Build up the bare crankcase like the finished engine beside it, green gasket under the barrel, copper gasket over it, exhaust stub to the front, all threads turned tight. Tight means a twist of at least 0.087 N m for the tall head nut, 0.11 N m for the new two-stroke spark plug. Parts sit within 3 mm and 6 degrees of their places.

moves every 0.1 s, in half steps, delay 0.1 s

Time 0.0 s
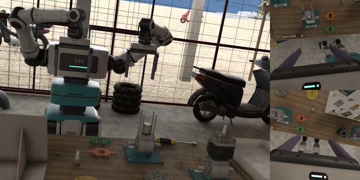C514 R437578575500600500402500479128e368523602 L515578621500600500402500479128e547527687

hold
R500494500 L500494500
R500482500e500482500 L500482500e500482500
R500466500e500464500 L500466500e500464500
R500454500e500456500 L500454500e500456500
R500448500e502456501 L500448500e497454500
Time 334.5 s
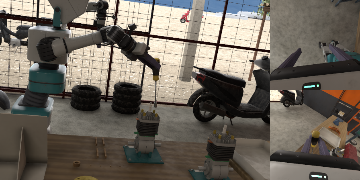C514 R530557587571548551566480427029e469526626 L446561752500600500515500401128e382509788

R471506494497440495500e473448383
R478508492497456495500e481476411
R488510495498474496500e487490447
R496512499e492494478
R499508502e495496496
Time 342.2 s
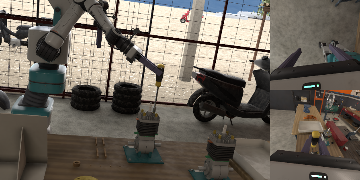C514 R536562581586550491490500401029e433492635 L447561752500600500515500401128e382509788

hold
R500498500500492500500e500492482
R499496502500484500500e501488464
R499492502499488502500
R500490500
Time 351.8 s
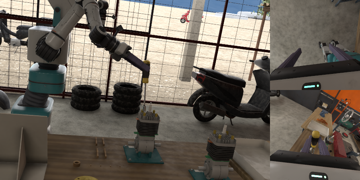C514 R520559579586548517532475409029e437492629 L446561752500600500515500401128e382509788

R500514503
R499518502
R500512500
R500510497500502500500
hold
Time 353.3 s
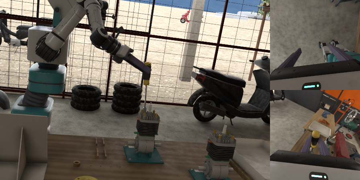C514 R521560575584548525538481409029e441492621 L446561753500600500515500401128e382509788

R511508465515520504500
R511510468515522504500
R510512472513514506500
R508514478510502506500
R504516485509494505500
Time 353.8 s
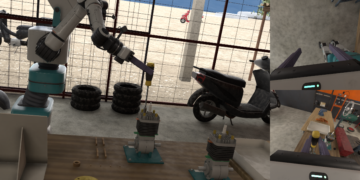C514 R523560568585548523527497404029e442493616 L446561753500600500515500401128e382509788

R502516494503492503500
R501514498500494503500
R503514500499496504500
hold
hold
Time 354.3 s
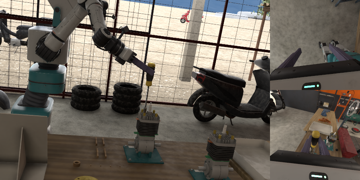C514 R524560567583548529533499406029e444493610 L446561753500600500515500401128e382509788

hold
R501500498
R500488500
R497486503499492502500
R494492508494482498500
R489500509494470495500
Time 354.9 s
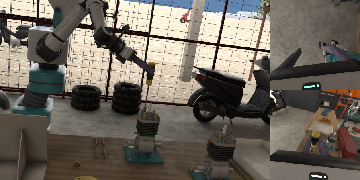C514 R524558567582549530535499406029e443493610 L447561752500600500515500401128e382509788

R487502512492458494500
R484504513490454494500e506510437
R481504513491452492500
R478502510492452491500
R476504506492452491500
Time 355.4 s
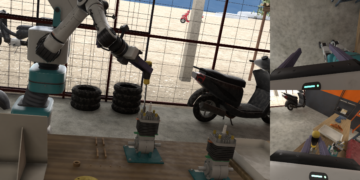C514 R520559571568548555567489427029e445496596 L446561752500600500515500401128e382509788

R476504503492452491500
R474504499493452489500
R475506495496454489500e505534439
R477506493498458490500e494530435
R482504493498470493500e496524455
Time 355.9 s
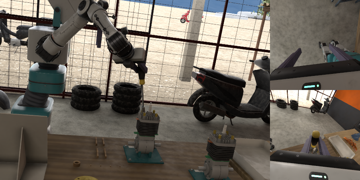C514 R513560571540548578592478466029e449504579 L447561752500600500515500401128e382509788

R488502495498482496500e501518477
R496502499498492496500
hold
hold
hold
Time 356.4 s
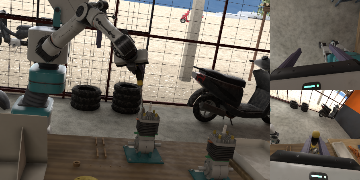C514 R510561570529548583595474482029e448508573 L447561752500600500515500401128e382509788

R500500500502500501500
R500502500500500503500
R500504500500500503500
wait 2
R501502498
R504502498
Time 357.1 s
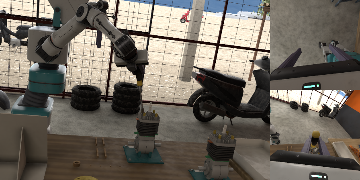C514 R510561570528548583595475482029e449509573 L446561752500600500515500401128e382509788

R507502498
R510504498
R510504498
R513504498
R517502496500502500500
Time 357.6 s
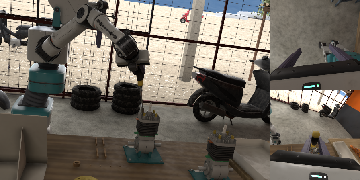C514 R511561570527548584596477482029e450510572 L446561753500600500515500401128e382509788

R519502496500496503500
R519504496498488506500
R525504495499492510500
R531504495502508513500
R532506493503520515500
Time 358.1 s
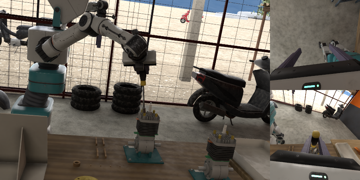C514 R515560569519549585598483488029e454519568 L446561753500600500515500401128e382509788

R533508491504522517500
R531508492504516517500
R522510495501502514500
R513512498499494510500
hold
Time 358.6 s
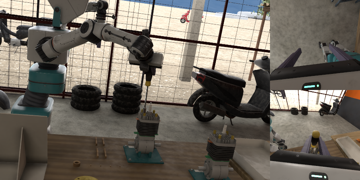C514 R522560568521549585597498477029e456526565 L446561753500600500515500401128e382509788

hold
hold
hold
hold
hold
R501498498499502502500e493490496
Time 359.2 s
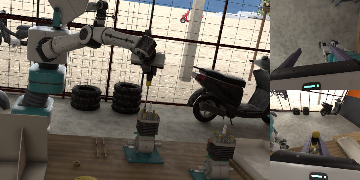C514 R523560568519549585598499478029e456530562 L446561753500600500515500401128e382509788

R501496498e492490494
hold
hold
R500498503
hold
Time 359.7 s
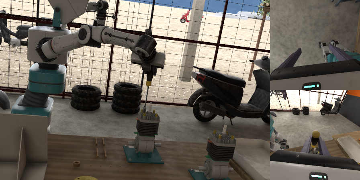C514 R523559567520549585597500477029e455529562 L446561752500600500515500401128e382509788

hold
R499490502
R499482502500502500500
R497486503500510497500
R495496503498518496500e473420532
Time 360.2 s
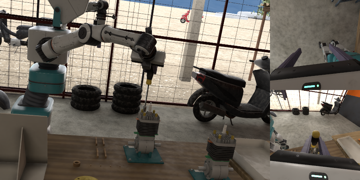C514 R523557568520549585597500477029e454527562 L447561752500600500515500401128e382509788

R489500507497528495500
R488502508495534493500
R487502510495534493500
R488504514495538493500e467430574
R489506519495544493500e484438606
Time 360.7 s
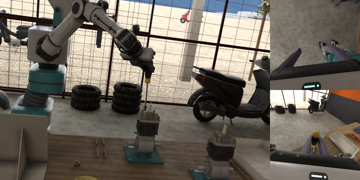C514 R521557570546549574587492452029e443502574 L446561752500600500515500401128e382509788

R491506524492550494500e497452634
R495506525491552492500e492464640
R498508527490552494500e494482647
R502508528491552495500e493500651
R505508522491542498500e489508622
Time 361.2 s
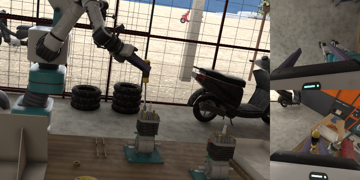C514 R519558576578548540553481418029e439490609 L446561752500600500515500401128e382509788

R504506517494526498500
R504504508498514499500
R500504503500504500500
hold
hold
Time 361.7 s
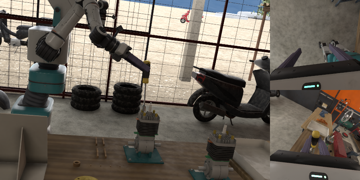C514 R520560579586548517532476408029e437492629 L447561752500600500515500401128e382509788

hold
R502504501
R502512501
R502514501498502499500
R500510500
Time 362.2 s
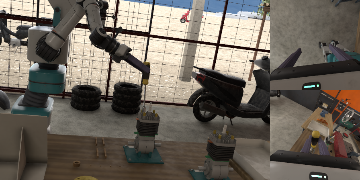C514 R520561579586548518532475409029e438493629 L447561752500600500515500401128e382509788

R500508497
R502506494
R504506493
R503506490
R503506490499500502500
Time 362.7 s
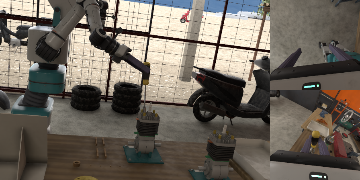C514 R520561579586547518532475408029e438493628 L446561753500600500515500401128e382509788

R505506488
R504506485
R506506484499502502500
R506504484503494505500
R507504480505486507500
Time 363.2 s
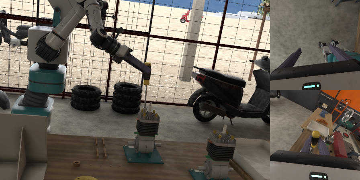C514 R521561577586548519533477408029e440493626 L446561753500600500515500401128e382509788

R509504474510494506500
R509506468515512504500
R510508469515520504500
R510510469515522504500
R508504475515512504500
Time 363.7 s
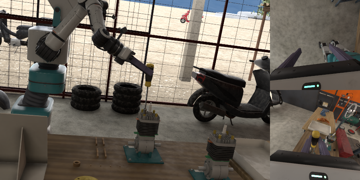C514 R523561570584549523530492405029e442493617 L446561752500600500515500401128e382509788

R507502482512500505500
R504504493506492502500
R500506500503490500500
hold
R497502503500496500500
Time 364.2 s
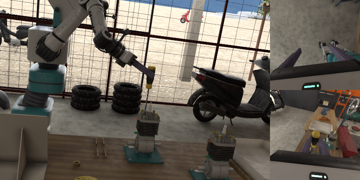C514 R525563567583549528532500405029e445494610 L447561752500600500515500401128e382509788

hold
hold
hold
Re483488486
Re459474465
R500502500e446470452
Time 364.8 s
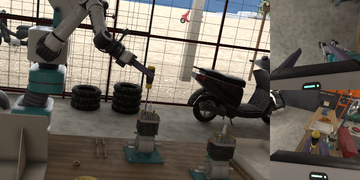C514 R524563567582549528533499406029e443493608 L447561752500600500515500401128e382509788

Re444474448
Re444480445
Re444484442
R500502500502502501500e446490444
R501500498502516501500e455488483
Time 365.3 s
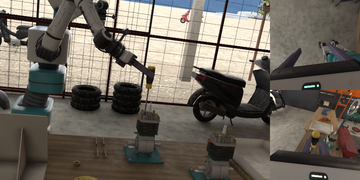C514 R524563567582549528533499406029e428486594 L446561752500600500515500401128e382509788

R501500498503536500500
R503500500502554501500
R501500498502566501500
R500500497502574501500
R500500494502578501500
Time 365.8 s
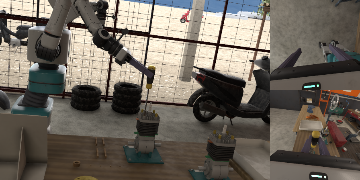C514 R525563567587548495494499400029e421483608 L446561752500600500515500401128e382509788

R498502499502558501500e518538630
R500502500503526500500
R501502498503506500500
hold
hold
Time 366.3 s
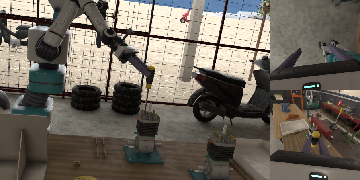C514 R524563566578549461455499411029e425489636 L446561752500600500515500401128e382509788

R500500500501494498500
R500498500501484498500
R502494501502484501500e486478452
R501490498
R500486500
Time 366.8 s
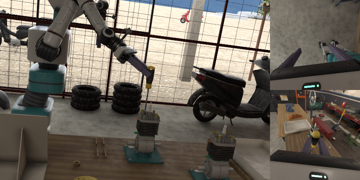C514 R524562566580549467462500407029e424487631 L447561752500600500515500401128e382509788

R500486503
R502484501
R500478500
R500480503498492499500
R501492508496482499500
